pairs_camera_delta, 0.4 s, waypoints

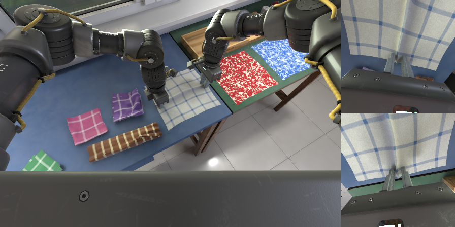R 154 -139 772, -3 48 87, -47 -78 41, 19. L -49 -42 720, 3 45 89, 47 78 -41, 19. Base. Head 0 62. Camera 1409, 0 -47 -88

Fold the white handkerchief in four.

R: position x=+0 y=+1 z=+2 rotation rx=+0.1 ry=+0.0 rz=+0.1 grip=-4 | L: position x=+0 y=+1 z=+2 rotation rx=+0.0 ry=+0.1 rz=-0.2 grip=-3 | base forward=+0 left=+0 turn_left=+0.0 | head pan=-0.2 tilt=+0.0
